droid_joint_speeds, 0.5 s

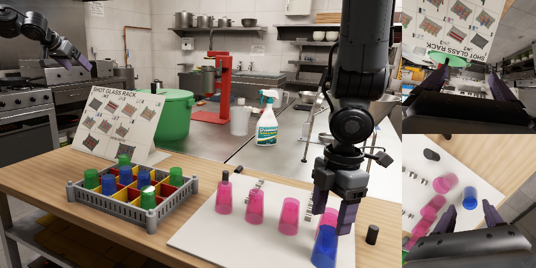R joints 49 88 -119 88 -20 1 -39, 155 -619 970, 0 0 -100, -77 -64 0, 61. L joints -29 56 -2 138 -13 -53 66, 423 309 1216, 77 0 -64, 0 100 0, 94. Torso joints 716. Base. Camera -406 -550 1307, 88 36 -31, 38 -92 3

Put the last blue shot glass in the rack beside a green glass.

[-0.02, -0.02, -0.01, -0.03, 0.02, 0.01, 0.00, 0.35, 0.00, 0.00, 0.00, 0.00, 0.00, 0.00, 0.00, 0.00, 0.000, 0.000, 0.000, 0.000]
